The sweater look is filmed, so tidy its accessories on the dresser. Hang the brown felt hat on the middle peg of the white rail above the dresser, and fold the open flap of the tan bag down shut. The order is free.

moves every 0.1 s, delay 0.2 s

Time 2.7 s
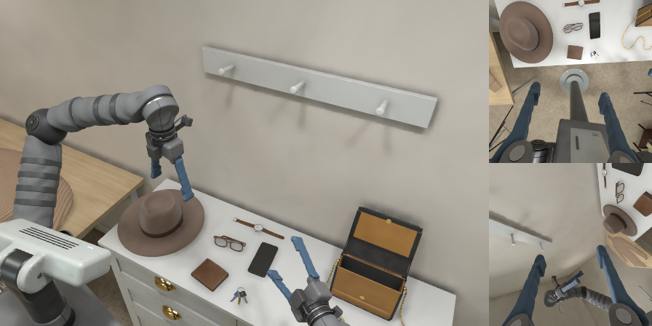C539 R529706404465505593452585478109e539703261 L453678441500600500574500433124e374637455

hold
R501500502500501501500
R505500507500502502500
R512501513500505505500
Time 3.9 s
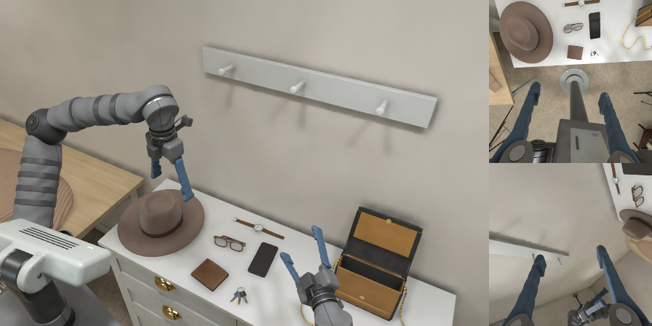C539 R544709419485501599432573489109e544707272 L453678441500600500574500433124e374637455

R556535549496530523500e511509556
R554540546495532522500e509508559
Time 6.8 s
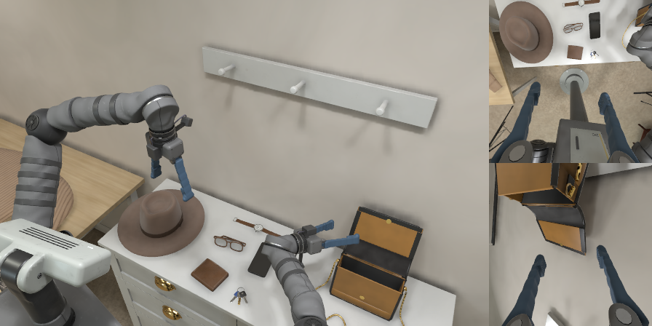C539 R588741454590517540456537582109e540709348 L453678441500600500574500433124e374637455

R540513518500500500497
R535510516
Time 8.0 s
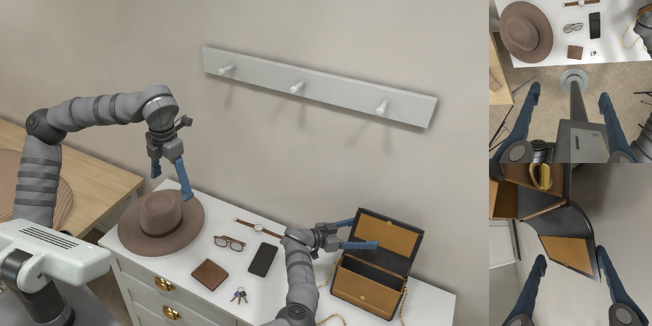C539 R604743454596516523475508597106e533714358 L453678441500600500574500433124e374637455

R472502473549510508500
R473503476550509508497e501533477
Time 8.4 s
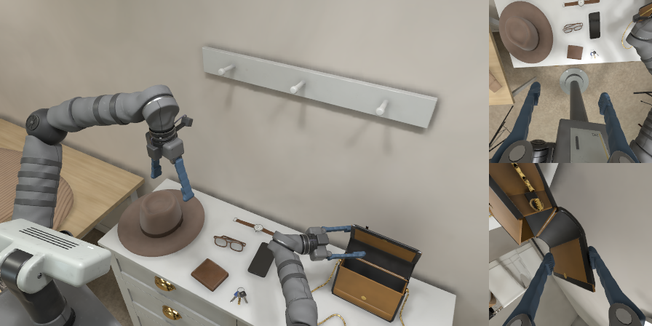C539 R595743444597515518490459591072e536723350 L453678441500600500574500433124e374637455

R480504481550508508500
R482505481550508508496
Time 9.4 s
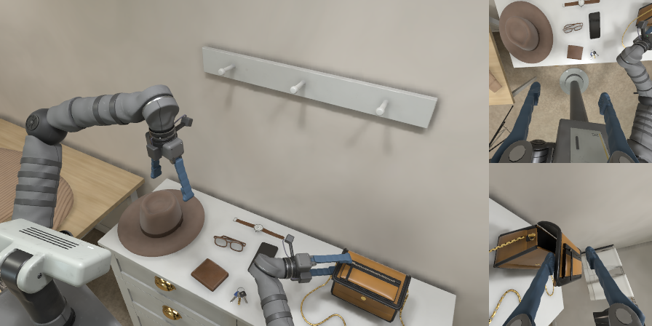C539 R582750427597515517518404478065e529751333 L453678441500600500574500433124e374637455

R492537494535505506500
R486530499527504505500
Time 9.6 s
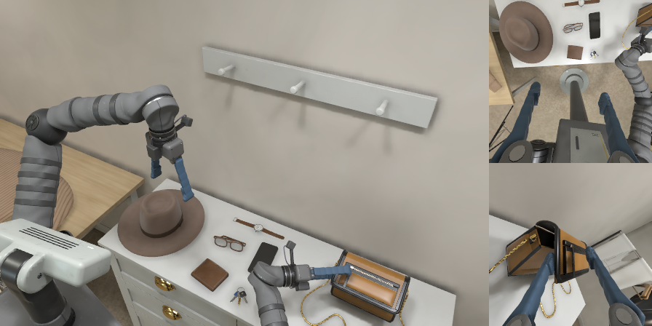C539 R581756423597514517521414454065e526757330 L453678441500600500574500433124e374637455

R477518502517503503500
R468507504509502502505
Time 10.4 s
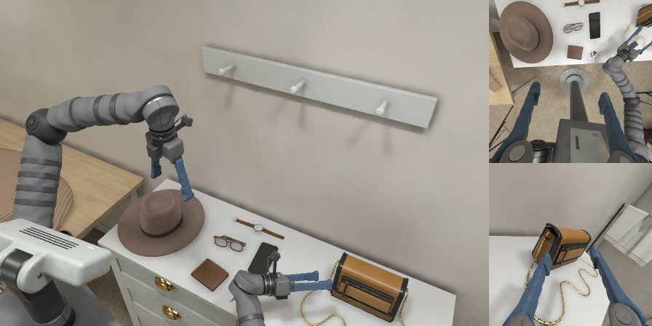C539 R565762423597514517523438425083e513768330 L453678441500600500574500433124e374637455

R476447481500499499500e493502507
R501450478500498499500e509495497
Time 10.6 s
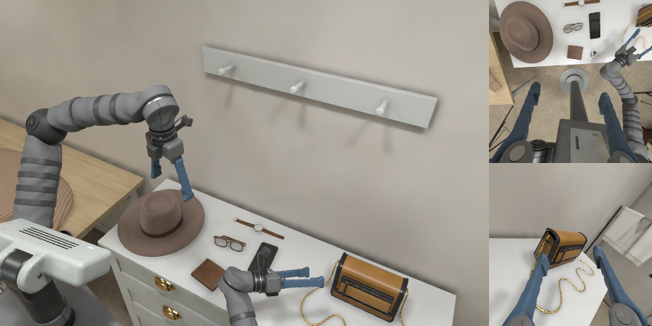C539 R557754421597515518523438425096e510770331 L453678441500600500574500433124e374637455

R530455475500497499500e529485482
R553459473500495499500e544476469
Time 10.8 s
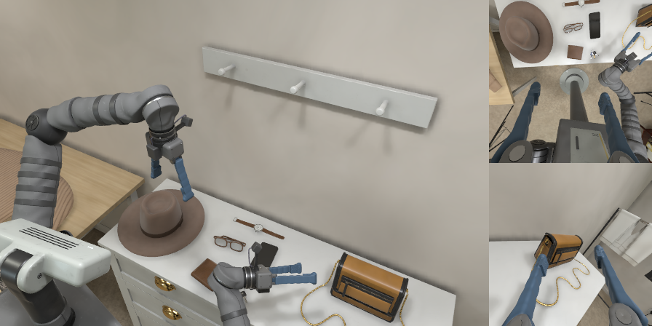C539 R551746418597515518524438425100e508771333 L453678441500600500574500433124e374637455

R566461472500494499500e552468459
R572462472500494500500e553462452
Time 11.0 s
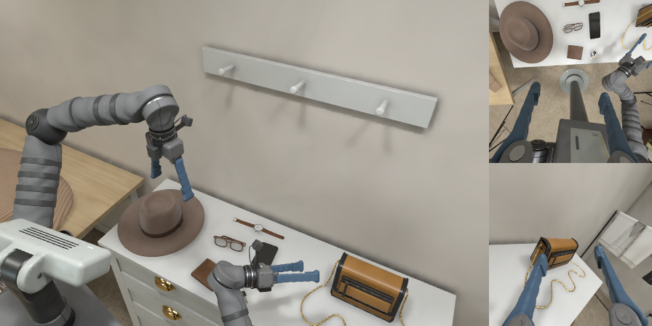C539 R554739415597515520524438426100e511769331 L453678441500600500574500433124e374637455

R572462472500494500500e550458450
R569465473500494500500e543458450
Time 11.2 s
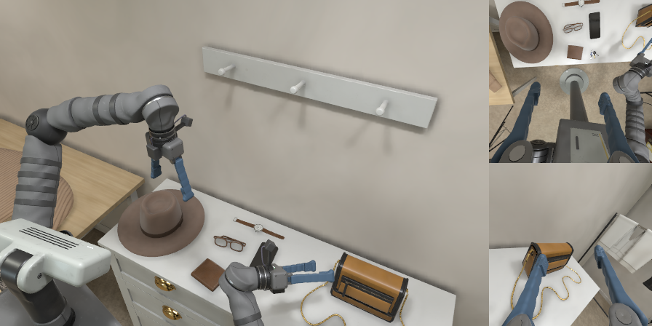C539 R564733410596514522526438426100e519765325 L453678441500600500574500433124e374637455

R557471477500495500500e533463457
R542478483501496500500
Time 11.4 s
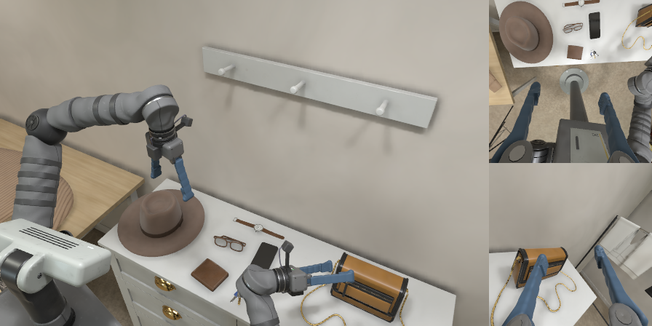C539 R575727406596514525529438427100e527758318 L453678441500600500574500433124e374637455

R525486490
hold
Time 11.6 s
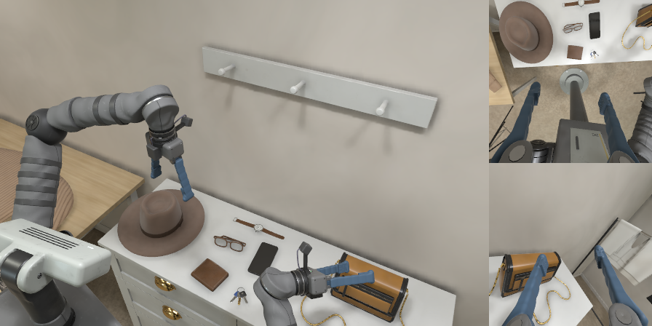C539 R585722402595514528531438428100e533752311 L453678441500600500574500433124e374637455

hold
hold
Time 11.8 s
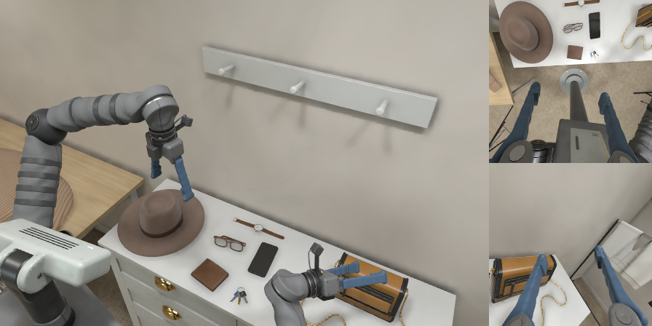C539 R590719400594514530532438428100e536749307 L453678441500600500574500433124e374637455

hold
hold
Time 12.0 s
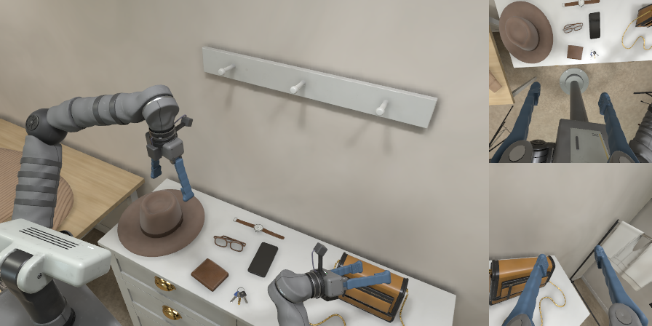C539 R591718399594514530532438428100e536748306 L453678441500600500574500433124e374637455

hold
L501501500
L502503501499500499500
L503505502497500498500
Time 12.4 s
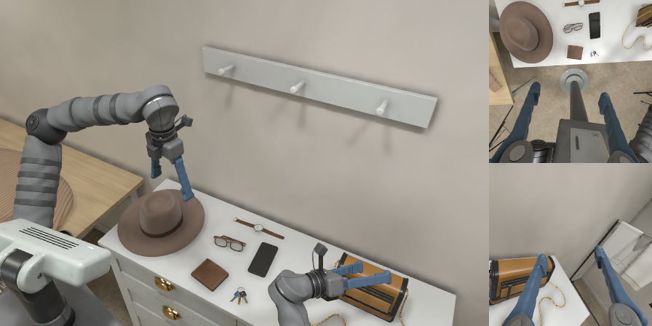C539 R592718399594514530532438428100e536748306 L453678441500600500574500433124e374637455

L504508504496501497500
L506510505495501496500
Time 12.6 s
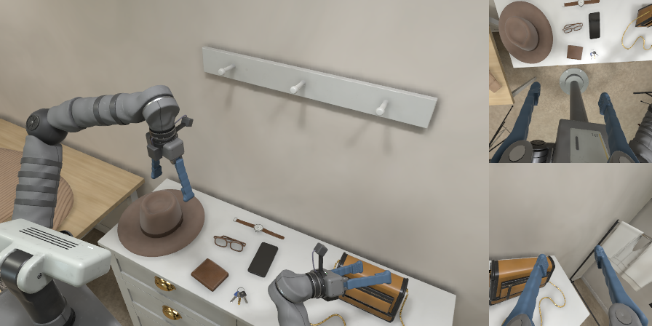C539 R592718399594514530532438428100e536748306 L453679441501600500574499433124e374637455

L508513505494501495500
L510515506492500494500
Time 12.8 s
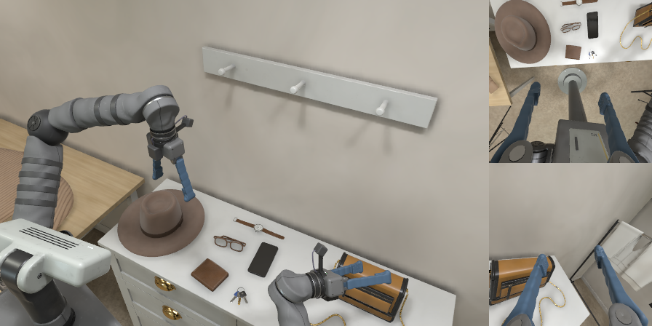C539 R592718399594514530532438428100e536748306 L454680442502600497574496433124e374638456

L511517507491500494500
L512519509490499492500
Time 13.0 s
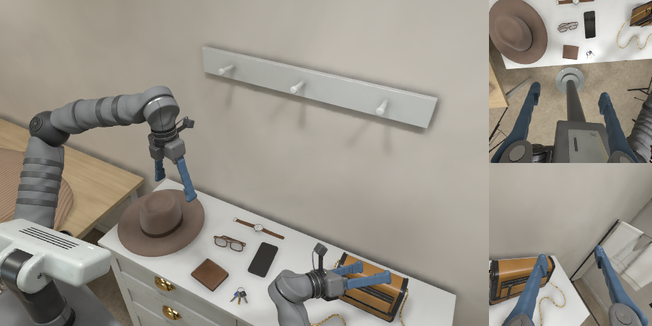C539 R592718399594514530532438428100e536748306 L455682442505600494573492432124e373641458

L512521510489499491500e494534522
L513522511487498490500e491539523
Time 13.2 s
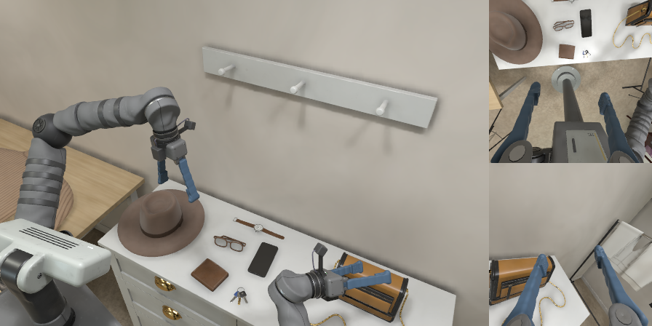C539 R591718399594514530532438428100e536748306 L457685444508599489573487433124e373644461

L513524512486497489500e489542523
L514525514485495488500e486545522
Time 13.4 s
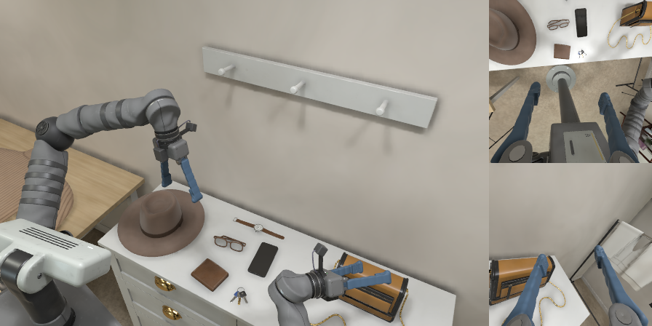C539 R591718399594514530532438428100e536748306 L459688445513598483573479434124e372649464

L513526516485493488500e483547520
L512526518484491487500e480549518
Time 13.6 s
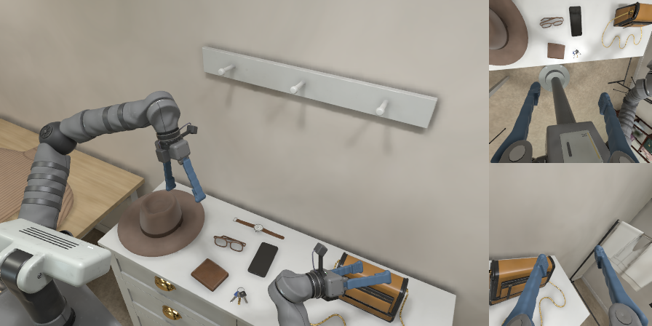C539 R592718399594514530532438428100e536748306 L461692447519595476572470438124e371655468

L511527520483490487500e477551516
L509527523483488486500e473553513
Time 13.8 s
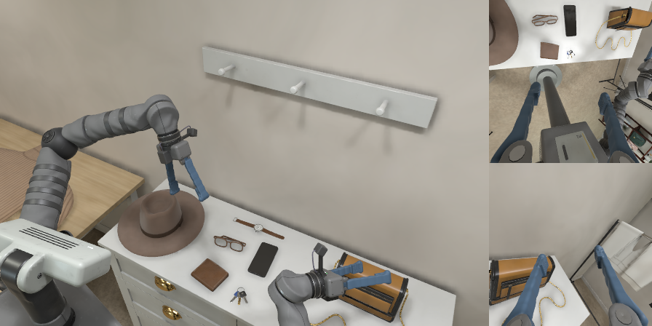C539 R592718399594514530532438428100e536748306 L463696449526591469572460443124e368662471

L507528527482486486500e470553510
L504528532483483486500e466553506
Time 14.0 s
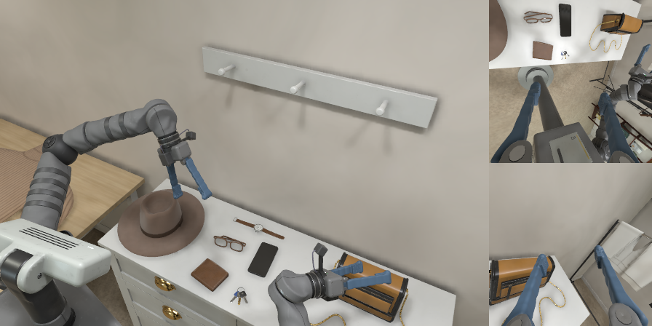C539 R592718399594514530532438428100e536748306 L465700452534586462572450451124e365670474

L501529536483481486500e462551502
L497529540483479487500e459549497
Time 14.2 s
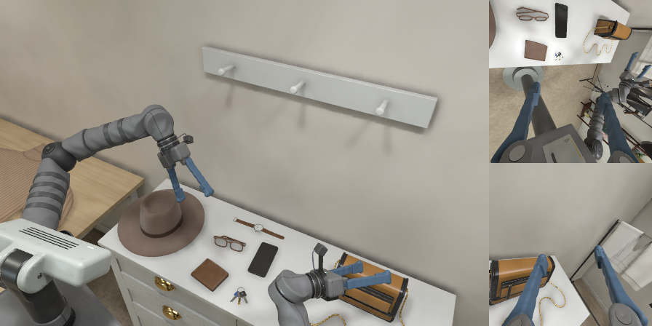C539 R592718399594514530532438428100e536748306 L466704457543579457571441462124e361678476

L492530544484477488500e456545493
L487530548485475489500e453541489
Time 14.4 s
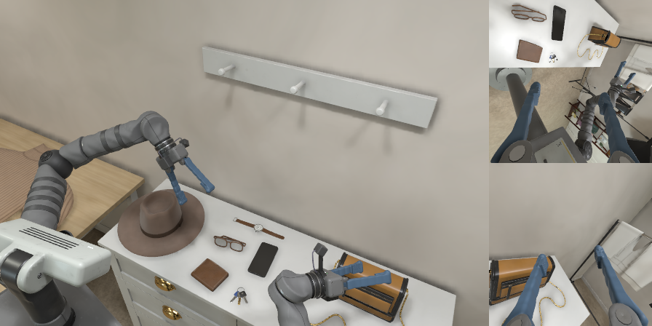C539 R592718399594514530532438428100e536748306 L466709462553572455570433475124e355687476

L481530552486473490500e451536484
L475531555487472491500e449530481
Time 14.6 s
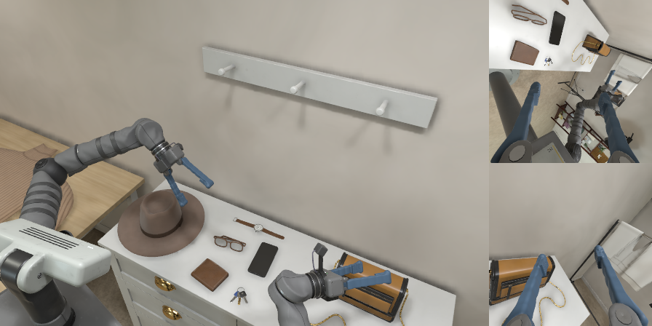C539 R592718399594514530532438428100e536748306 L465713469563564456567427490124e349694476

L469531558488471492500e449523477
L463530559490470493500e449516475
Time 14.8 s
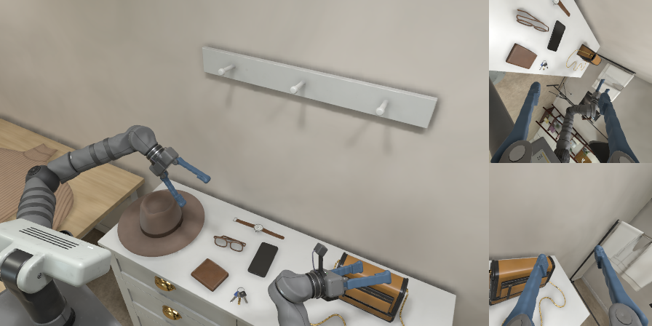C539 R592718399594514530532438428100e536748306 L462718477572557462564423505124e342700474

L457528560492469494500e449508472
L452526560494469496500e451500471
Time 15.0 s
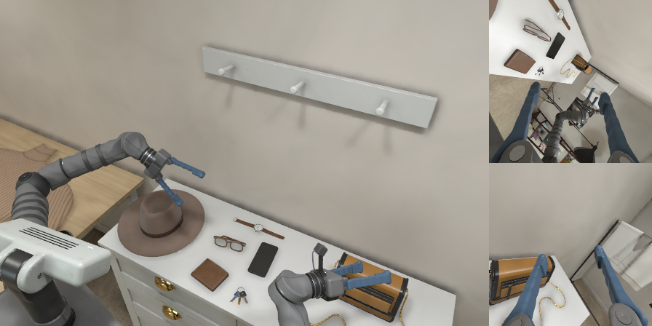C539 R592718399594514531532438428100e536748306 L458723486580551470558421520124e334704471

L448523559495469497500e455492471
L445520558497470498500e459485471
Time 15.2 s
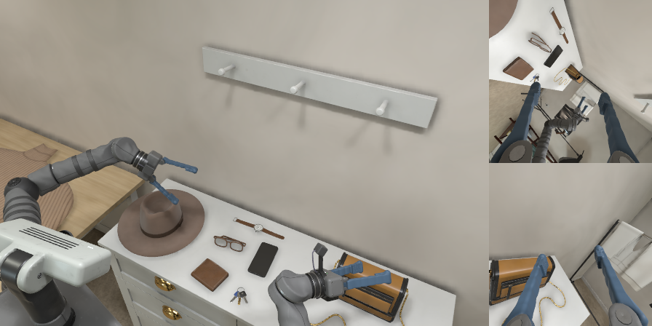C539 R592718399594514531532438428100e536748306 L451727496586548481551421533124e326706466

L443516555499471499500
L443511552501473501500
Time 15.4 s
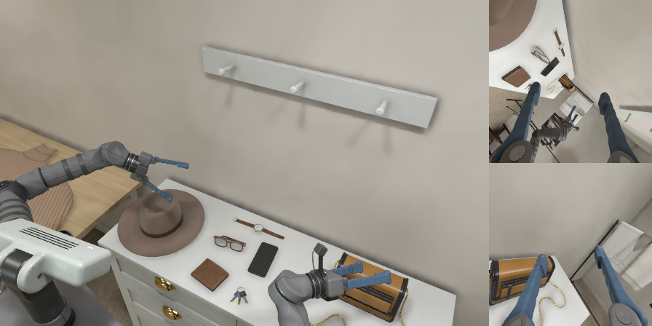C539 R592718399594514531532438428100e536748306 L443731505589546495544421543124e318706462

L445506549503474502500
L448502545504476502500e479462479
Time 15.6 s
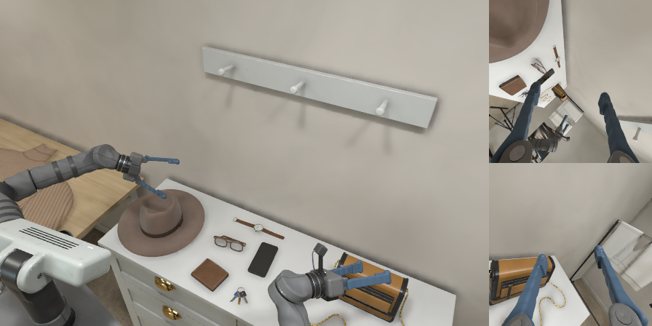C539 R591718399594514531532438428100e536748306 L434734514589545508536421550124e312703458

L452498541505478502500e485457482
L458494538506480503500e492452486
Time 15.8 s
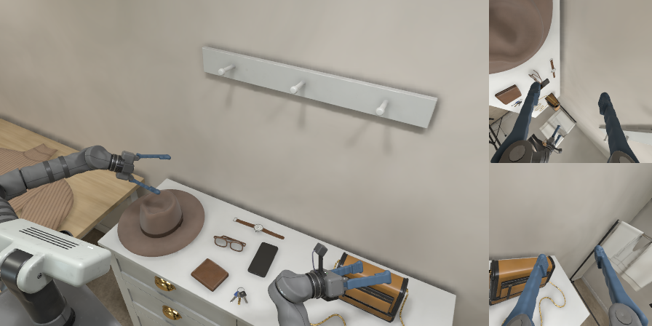C539 R592718399594514530532438428100e536748306 L426734521586546521530421553124e308699454

L465490535507482504500e498451490
L474487530508485504500e505452493
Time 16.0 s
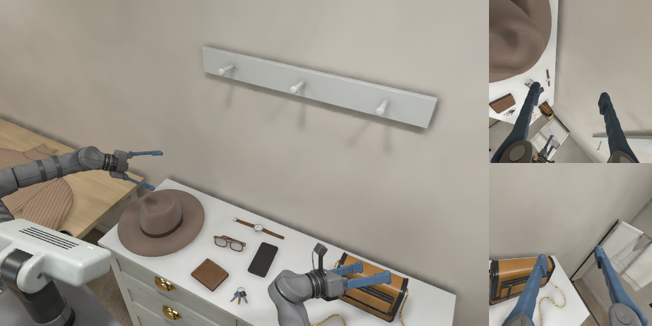C539 R591718399594514530532438428100e536748306 L418734528583546532524420555124e305693451

L482486526508487504500
L489485522509489503500
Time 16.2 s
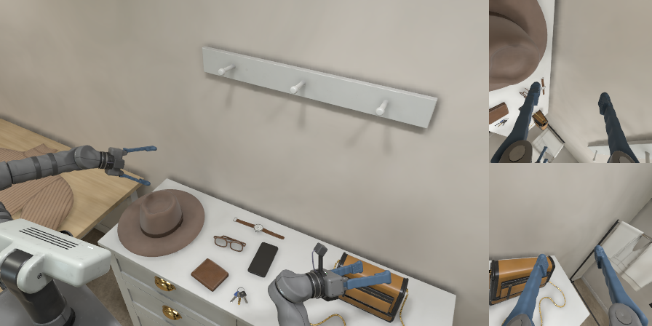C539 R591718399594514530532438428100e536748306 L412733533578546541520418554124e304685449

L497486518508491503500
L504487515508493503500
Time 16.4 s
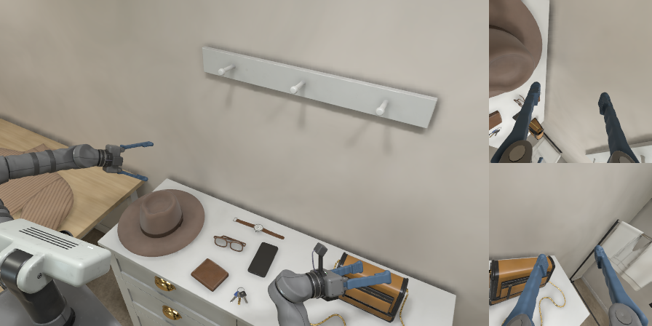C539 R591718399594514530532438428100e536748306 L409730537574546549518416551124e305678448

L511488511508495503500
L517491508507497502500
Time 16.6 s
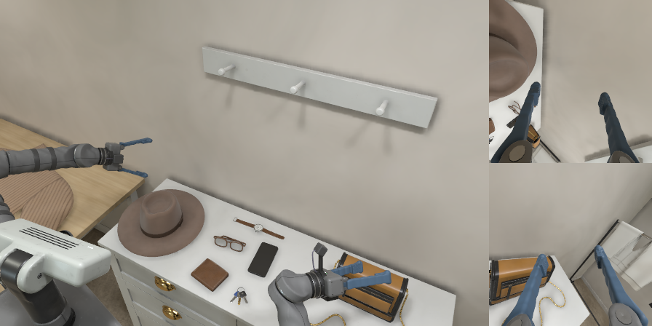C539 R591718399594514530532438428100e536748306 L409728540571545554517414548124e307672448

L522493506507498501500
L525496503506499501500
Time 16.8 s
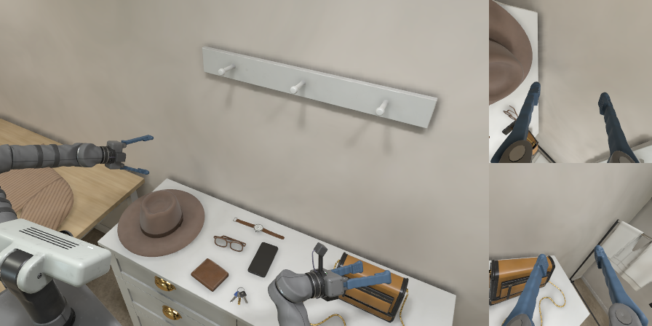C539 R592718399594514530532438428100e536748306 L411726542569544558517413545124e311665449

L528498501505500501500
L529500498504501501500
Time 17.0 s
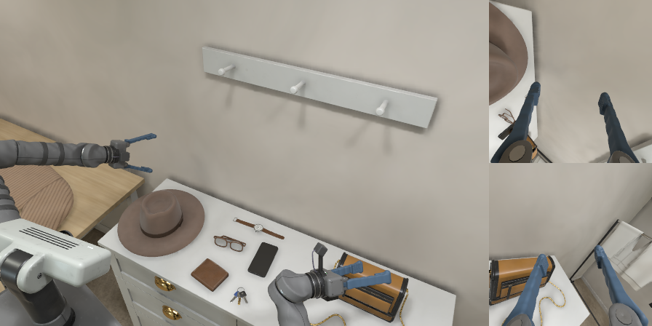C539 R591718399594514530532438428100e536748306 L414725543568542560517411542124e316661451

L529503496504502501500
L528504495503502500500
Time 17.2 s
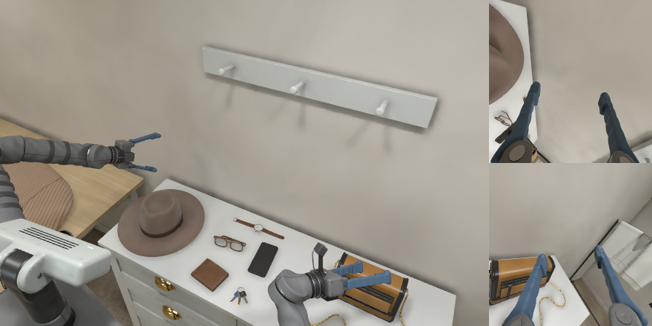C539 R592718399594514530532438428100e536748306 L418725543568541561518410540124e321657452

L527505494503502500500
L525505494502502500500
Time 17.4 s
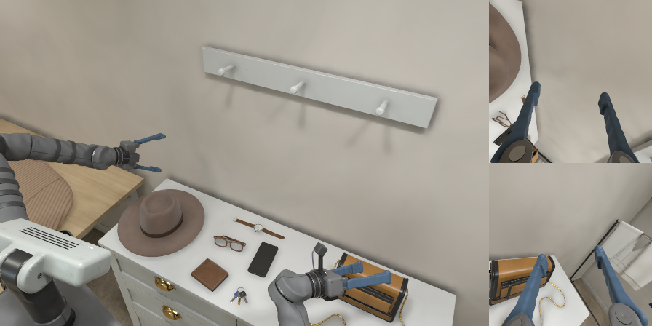C539 R591718399594514530532438428100e536748306 L423725542568540562519409538124e326654454

L523506494502502500500e521496508
L519506494501502500500e518497507
